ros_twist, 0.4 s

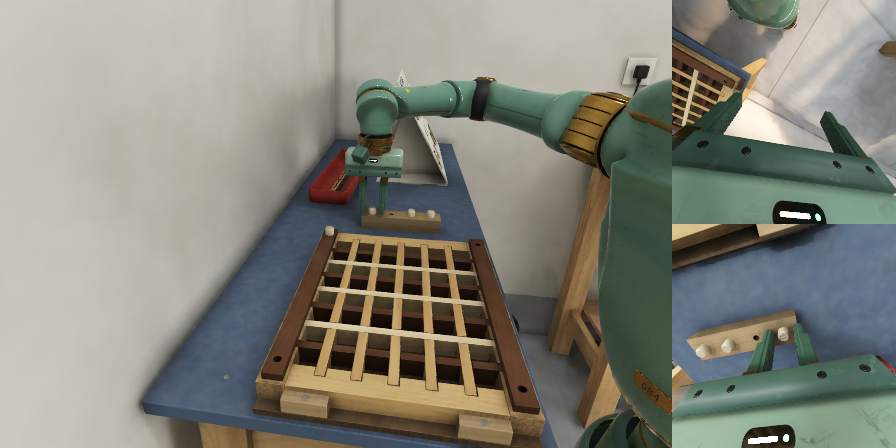R 430 -448 33, 0 0 -100, 94 -34 0, 28. L 356 206 221, 0 0 -100, 0 100 0, 110. Base. Camera 644 323 361, -16 -89 -42, -98 17 0

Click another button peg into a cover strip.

right_twist: {linear: {x: -0.002, y: -0.001, z: 0.000}, angular: {x: 0.00, y: 0.00, z: 0.00}}
right_gripper: {position: 0.000}
left_twist: {linear: {x: 0.000, y: 0.000, z: 0.000}, angular: {x: 0.00, y: 0.00, z: 0.00}}
left_gripper: {position: 0.110}
cmd_vel: {linear: {x: 0.000, y: 0.000}, angular: {z: 0.000}}
